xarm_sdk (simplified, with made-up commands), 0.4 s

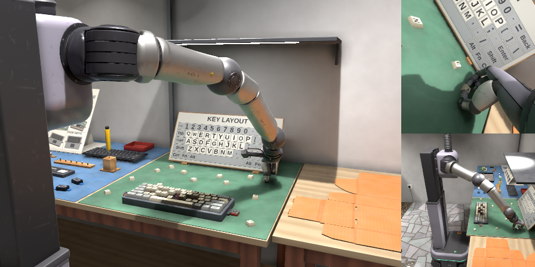R 610 -342 -1, 0 0 -100, 97 25 0, 6, tips 14 25 90, 15 51 92, 5 36 57, -8 34 51. Base. Camera -497 -587 421, 89 39 -22, 40 -92 -1
arm.set_servo_cartesian([609.7, -341.5, -1.4, 180.0, 0.1, 104.7])
arm.set_gripper_position(63)
arm.move_thumb(14.4, 25.0, 90.2)
arm.move_index(15.4, 50.8, 91.8)
arm.move_middle(4.9, 36.3, 56.8)
arm.move_ring(-8.1, 33.7, 50.8)
base.move(0.0, 0.0, 0.0)

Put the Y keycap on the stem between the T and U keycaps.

arm.set_servo_cartesian([602.4, -336.2, 15.6, 180.0, 0.0, 98.9])
arm.set_gripper_position(23)
arm.move_thumb(14.3, 26.4, 89.4)
arm.move_index(16.0, 47.0, 90.4)
arm.move_middle(4.9, 36.8, 56.2)
arm.move_ring(-8.2, 34.7, 49.9)
base.move(0.0, 0.2, 0.0)
